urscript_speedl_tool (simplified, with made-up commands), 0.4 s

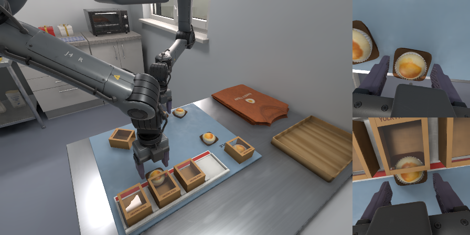R -69 464 355, 0 100 0, -83 0 -55, 74. L -70 488 699, 0 100 0, -89 0 -46, 74. Base. Camera 532, 1 59 80, 100 -1 0

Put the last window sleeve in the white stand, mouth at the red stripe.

right: speedl(in_tool([-0.243, 0.029, -0.042, 0.00, 0.01, -0.90]), a=5)
right: rq_move(35)
left: speedl(in_tool([0.000, 0.000, 0.000, 0.00, 0.00, 0.00]), a=5)
left: rq_move(54)
set_base([0.000, 0.000, 0.000])
